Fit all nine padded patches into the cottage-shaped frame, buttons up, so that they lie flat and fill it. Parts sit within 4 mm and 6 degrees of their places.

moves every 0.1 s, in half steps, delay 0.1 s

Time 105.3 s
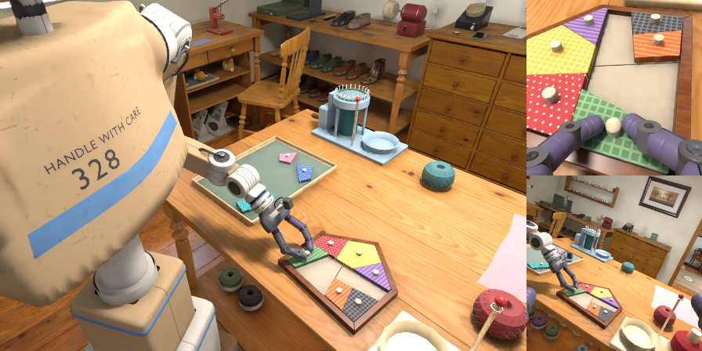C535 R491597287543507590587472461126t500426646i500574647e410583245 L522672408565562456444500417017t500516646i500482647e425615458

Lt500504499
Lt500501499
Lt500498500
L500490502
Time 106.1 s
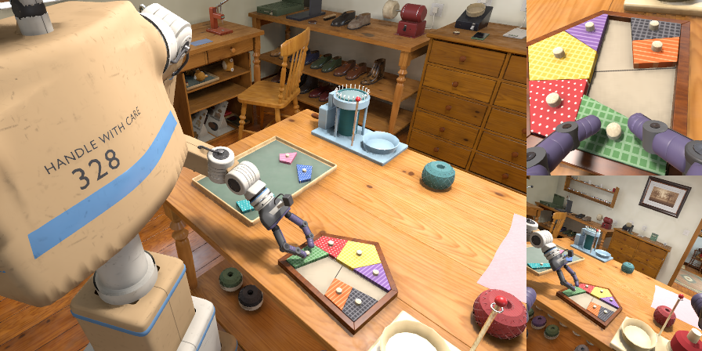C535 R491597287543507590587472461126t500426646i500574647e410583245 L523669408565562456444500417022t500519646i500481647e424615459

L538480566498500500500
L549490591498498498500
L546496605
L540498616
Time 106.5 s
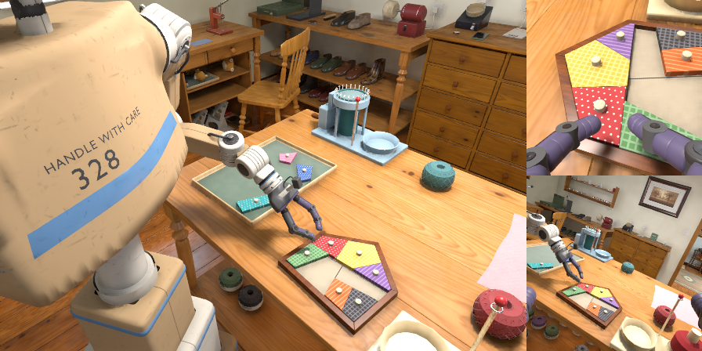C535 R491597287543507590587472461126t500426646i500574647e410583245 L530664420565562457445500417022t500519646i500481647e430614468

L534498621500498498500
L524498624
L517498629
L506498626498498500500
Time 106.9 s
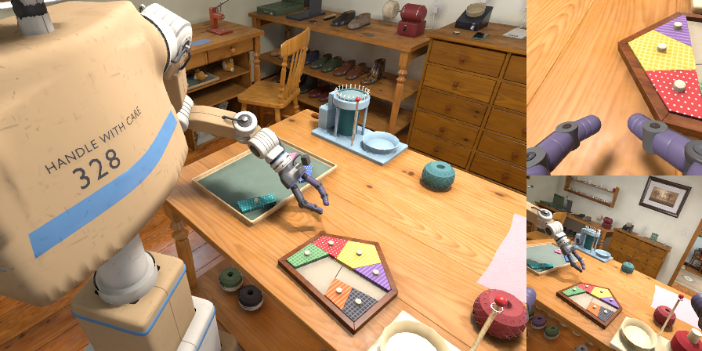C535 R491597287543507590588472461126t500426646i500574647e410583245 L537664445567561457445501416022t500519646i500481647e437608482

L498498623
L490498620500498500500
L485498614500498498500
L478500609
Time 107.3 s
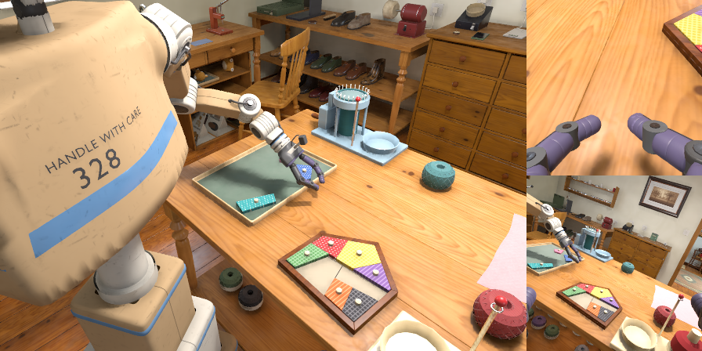C535 R491597287543507590588472461126t500426646i500574647e410583245 L537664471567561457446500416022t500519646i500481647e440600493

L475500601500498500500
L474506590500498500500
L477516577
L482520552
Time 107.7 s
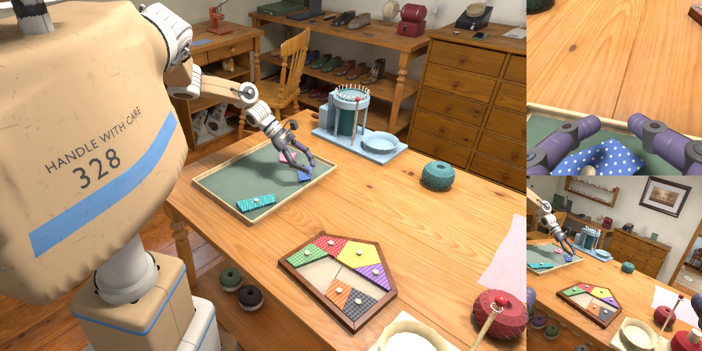C535 R491597287543507590588472461126t500426646i500574647e410583245 L532665492568560457447499415022t500519646i500481647e443593499

L489518529502498500500
L493510509
L496504502
hold
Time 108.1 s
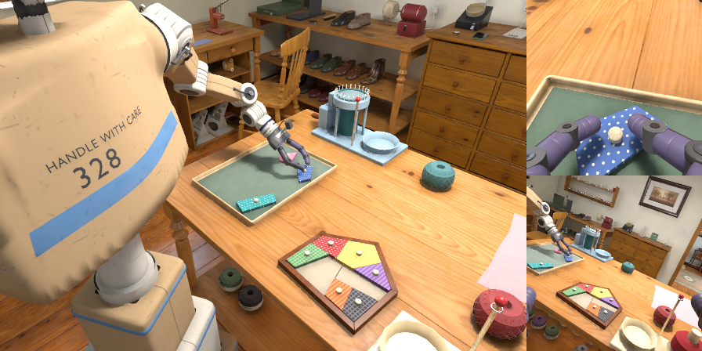C535 R492597288543507590588472461126t500426646i500574647e410583245 L530669500568560458448500415022t500519646i500481647e447592501

hold
hold
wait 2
L498496496
hold
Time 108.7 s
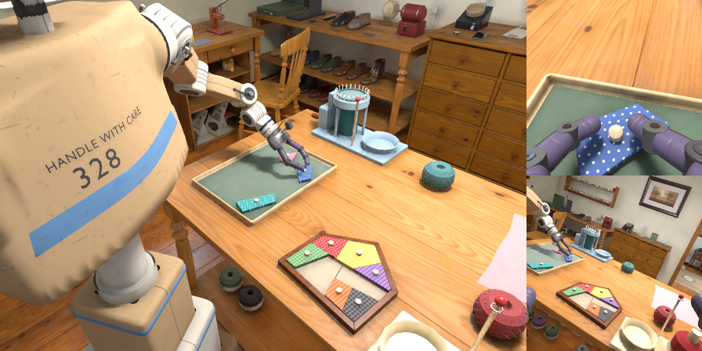C535 R491597287543507590588472461126t500426646i500574647e410583245 L530669500568560459448500415022t500519646i500481647e447592500

L498498498
hold
hold
L498504500
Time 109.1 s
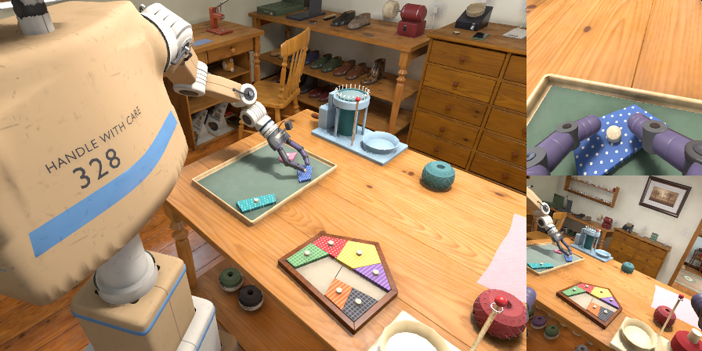C535 R491597287543507590588472461126t500426646i500574647e410583245 L530669499568560459448500415022t500519646i500481647e447592500

L498512500
L498514500
L500512500t500499500i500502500
L498510500t500496499i500507498
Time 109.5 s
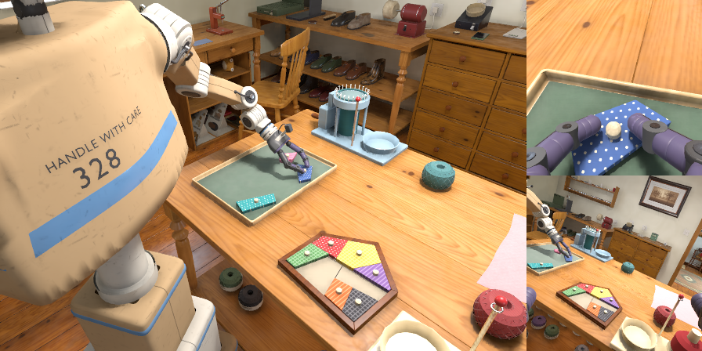C535 R492597287543507590588472461126t500426646i500574647e410583245 L530672499568560458448500415022t500519646i500481647e448593500

L498506500t500495500i500506500
L498502500t500495500i500505500
Lt500496500i500501500
Lt500495500i500499500
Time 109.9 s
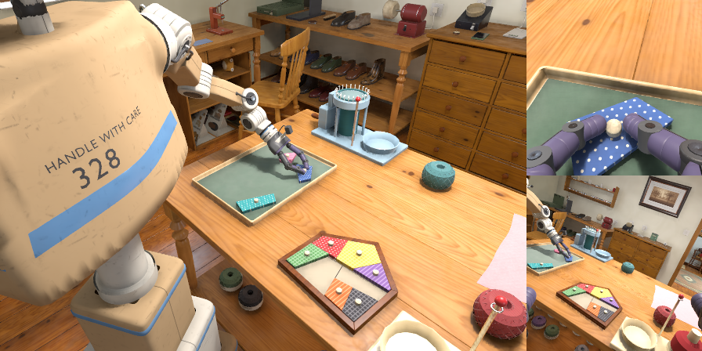C535 R491597287543507590587472461126t500426646i500574647e410583245 L530673499569560458448500415012t500515646i500486647e450594499

Lt500495500
Lt500495500
Lt500498498i500505498
Lt500495497i500511496
Li500512496
Lt500494498i500510497e497488510
Li500509497e494478517
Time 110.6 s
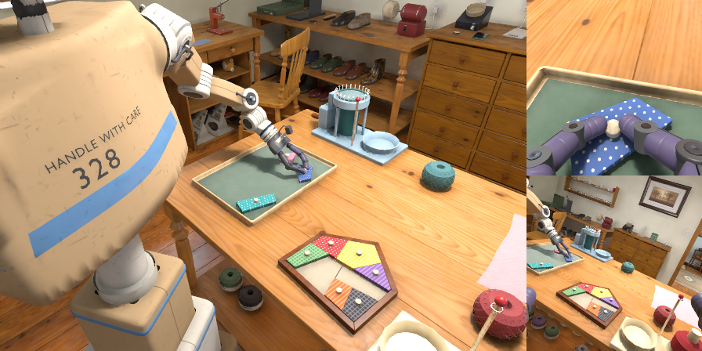C535 R492597287543507590588472461126t500426646i500574647e410583245 L530673499569560458448500415008t500512646i500487646e450594499

Li500508497e496474519
Le502476518
Le506476517
Le510478515
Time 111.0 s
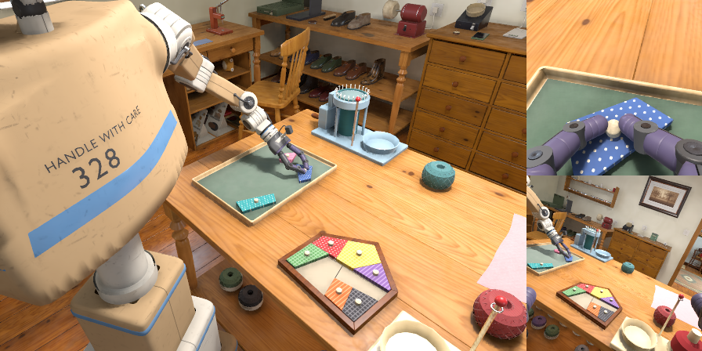C535 R491597287543507590588472461126t500426646i500574647e410583245 L530673499568560458448500415008t500512646i500487646e450589503

Le514482513
Le517484510
Le521486508
L498494500
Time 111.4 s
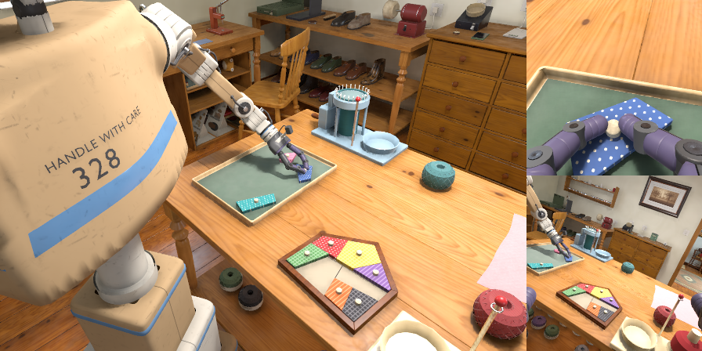C535 R491597287543507590587472461126t500426646i500574647e410583245 L530673499568560458448500415008t500512646i500487646e452584506

L498482500
L498466496t500495498i500507497
L499450490500498500500t500497499i500504499e501448524
L507448471500494498500e507444523
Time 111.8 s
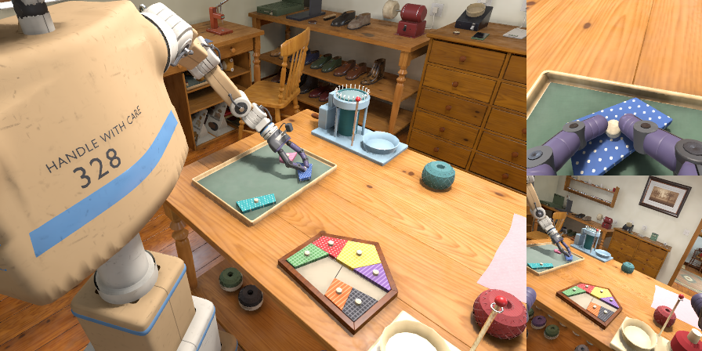C535 R492597288543507590588472461126t500426646i500574647e410583245 L530670499568560459448500414008t500512646i500487646e453579508

L516454446500490498500e508454517
L519470423498486500500i500505498e503476508
L522484407498482500500e502500500
L520494397500482498500
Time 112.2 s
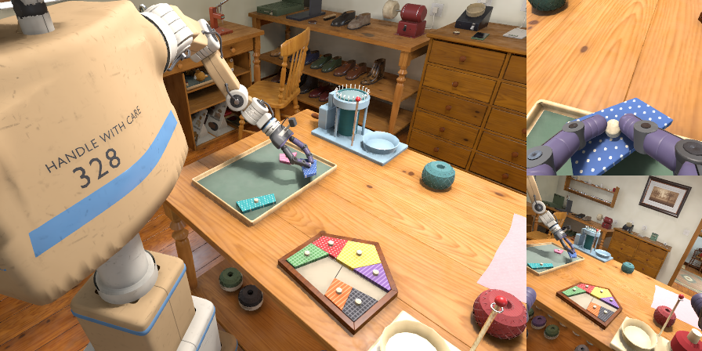C535 R492597288543507590588472461126t500426646i500574647e410583245 L533662489571560463454500411009t500512646i500486647e454570512

L518496391500482498500
L513496388500482500500i500506498
L511496382500482500500t500496498i500507497
L506496380500482500500t500495498i500508497
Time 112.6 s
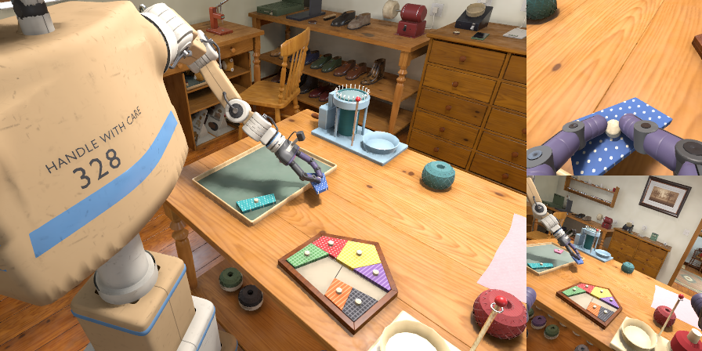C535 R492597287543507590588472461126t500426646i500574647e410583245 L538661467576560473467500406009t500512646i500487647e452579509

L502498375498482500500t500494498i500509497
L496498376500482500500i500509497e479604408
L488496377500482500500t500496498i500506498e479604386
L482496377500482500500t500498499i500504499e475598366
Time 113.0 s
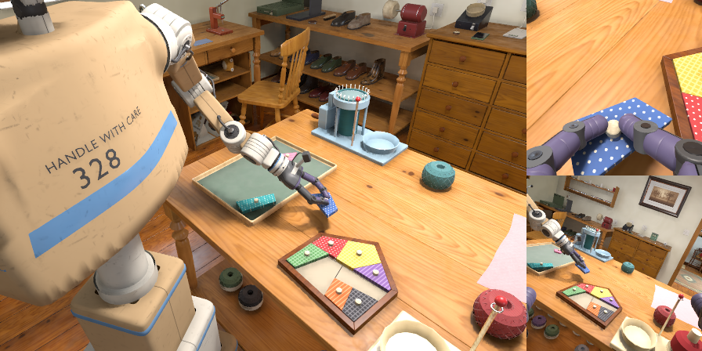C535 R491597287543507590588472461126t500426646i500574647e410583245 L539661442579560484480500402008t500512646i500487646e447600494

L476498382500482500500e475584350
L471500385500480500500t500497499e478564340
L467498389500480500500i500505498
L464500397502480498500t500495498i500506497
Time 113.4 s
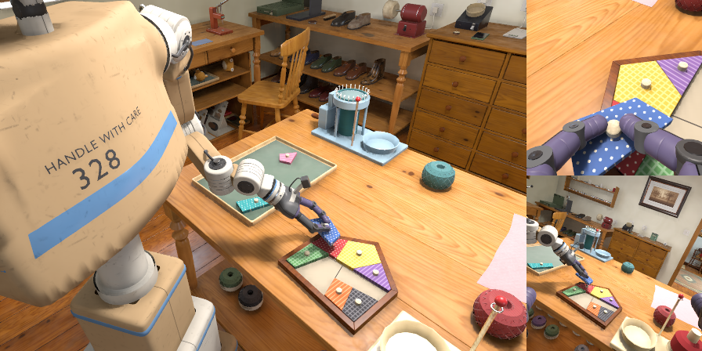C535 R491597287543507590587472461126t500426646i500574647e410583245 L535661416580560494493499400009t500513646i500487647e442618464

L461508404502482498500t500496499i500505498
L462516416500484500500t500497499i500504499
L471526437500486500500e509494420
L482526464500490500500e523498459
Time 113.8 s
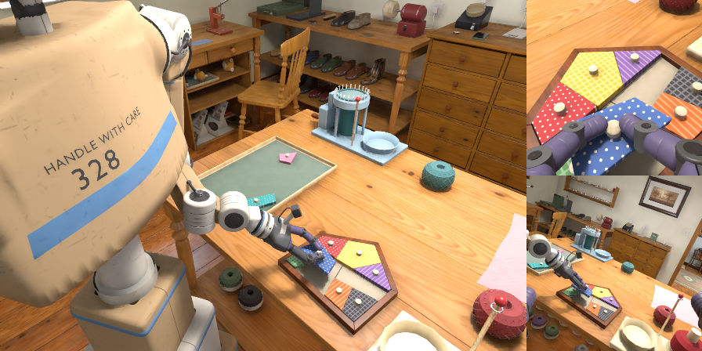C535 R491597287543507590587472461126t500426646i500574647e410583245 L528663396580560504506500400009t500512646i500487646e438620435

L492520487e522500483
L496512500e512500497
hold
hold
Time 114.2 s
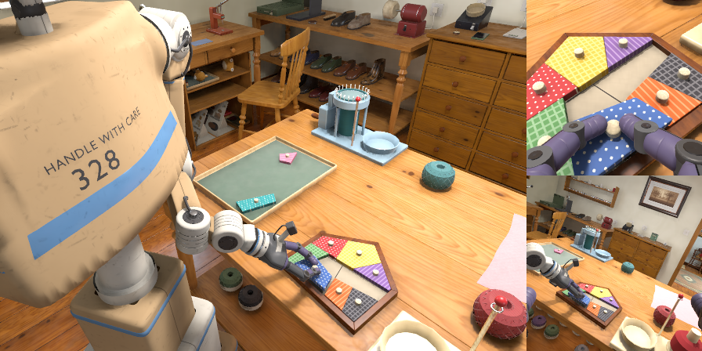C535 R492597287543507590587472461126t500426646i500574647e410583245 L525667391580559508510500401009t500512646i500487647e442619430

hold
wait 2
L500498504
hold
hold
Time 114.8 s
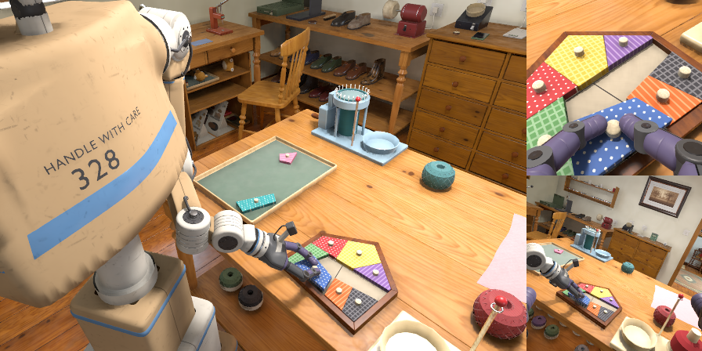C535 R491597287543507590587472461126t500426646i500574647e410583245 L525668391580560508510500401009t500512646i500487647e442620430

hold
L498498504
L500500504500502500500
L500502504
L500506504
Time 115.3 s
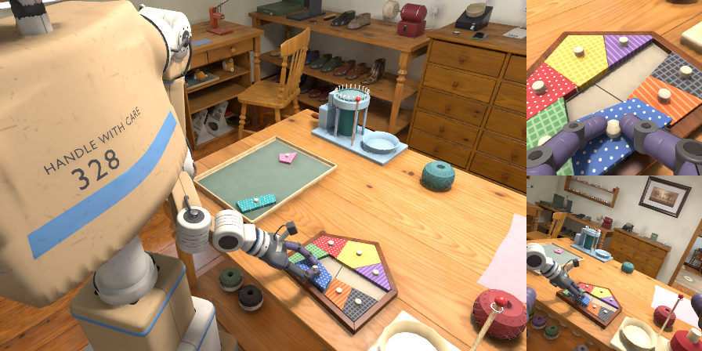C535 R491597287543507590587472461126t500426646i500574647e410583245 L526668391580560507509500400009t500512646i500487647e442620431

L498508502
L498508502
L498508500
L498506500
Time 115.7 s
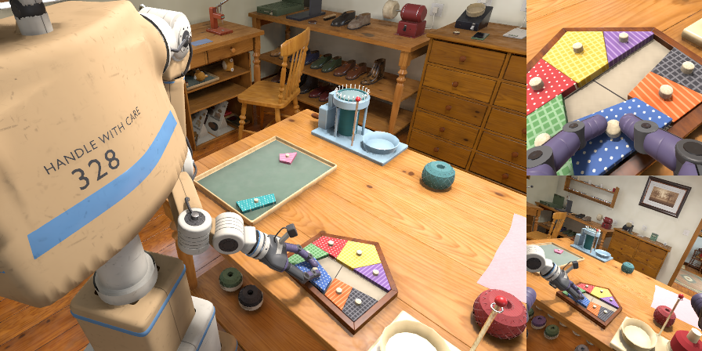C535 R491597287543507590587472461126t500426646i500574647e410583245 L526670391580560507509500400009t500512646i500487647e442620431

L496506500
L496506502
L498504502
hold
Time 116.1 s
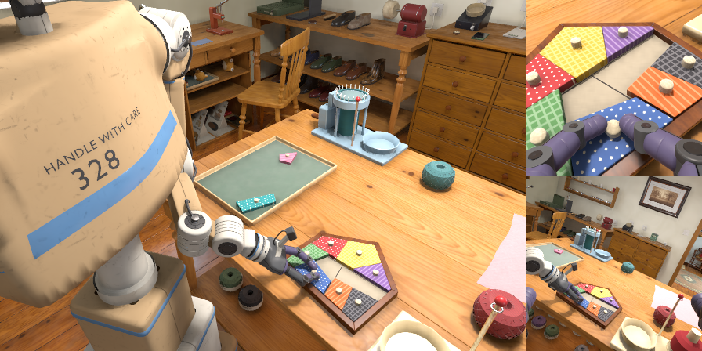C535 R491597287543507590587472461126t500426646i500574647e410583245 L525672391580560507509500400009t500512646i500487647e442620431

hold
L498498502
hold
Lt500499499i500502499
Lt500499500i500501500
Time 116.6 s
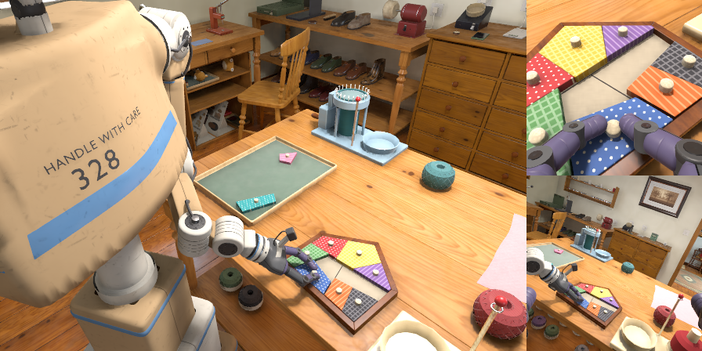C535 R491597287543507590587472461126t500426646i500574647e410583245 L525672391580560507509500400009t500512646i500487647e442620431

Lt500502500i500498500
Lt500504500i500496500
Lt500507500i500494500
Lt500505500i500496500
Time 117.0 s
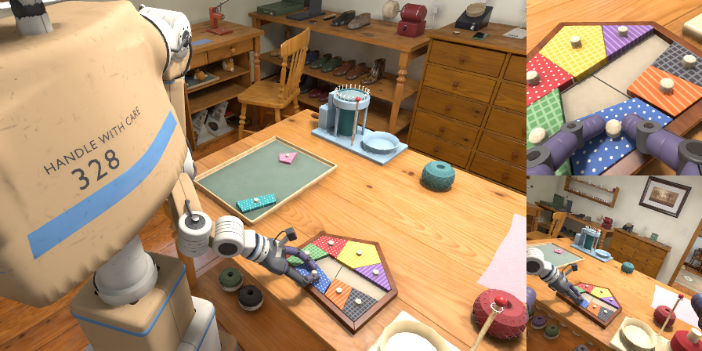C535 R491597287543507590587472461126t500426646i500574647e410583245 L525672391580560507509500400015t500515646i500484647e442620431

hold
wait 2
L500496502
L500490502
L498482502
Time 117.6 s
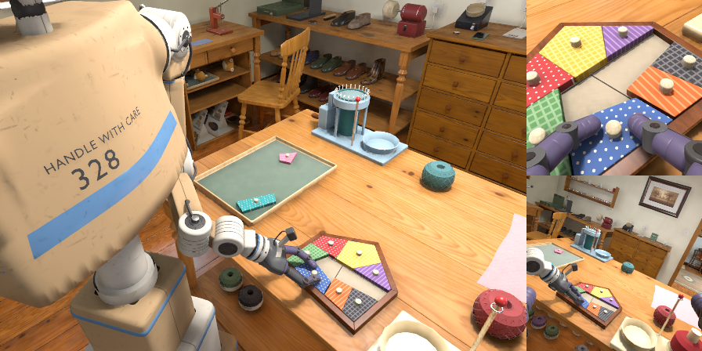C535 R491597287543507590587472461126t500426646i500574647e410583245 L525672391580560507509500400022t500519646i500481647e442620431

L495472509
L494464517
L490466535e477500525
L483480558e467500544
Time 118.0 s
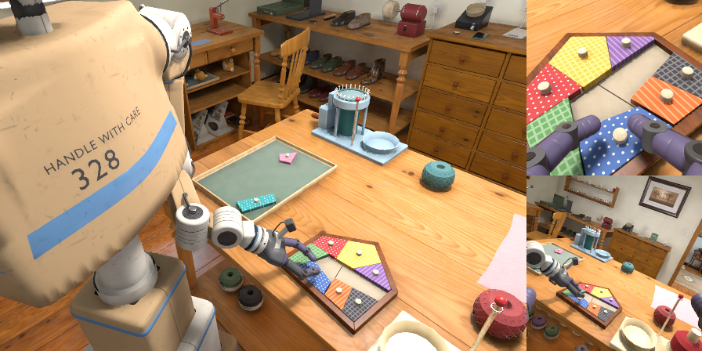C535 R491597287543507590587472461126t500426646i500574647e410583245 L525666393580560507509500400022t500519646i500481647e441620432

L479490577500500500500
L476496587
L474498592
L471498596500500500500
